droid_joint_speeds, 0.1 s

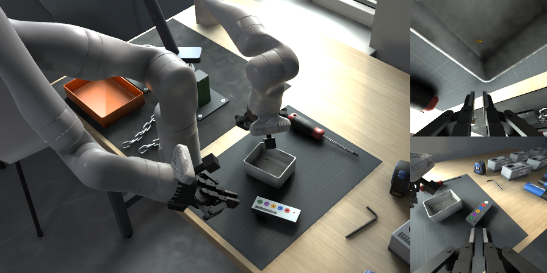R joints -140 51 -37 140 -24 32 148, 185 -489 88, 74 27 -62, 32 -95 -3, 11. L joints 82 75 41 35 -34 101 16, 242 -218 35, -10 39 -91, -97 -25 0, 14. Camera 286 -1185 981, -13 69 -71, 99 11 -8

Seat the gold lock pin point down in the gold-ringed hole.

[0.00, 0.00, 0.00, 0.00, 0.00, 0.00, 0.00, 0.87, 0.04, -0.09, 0.27, -0.02, -0.20, 0.16, 0.03, 0.87]
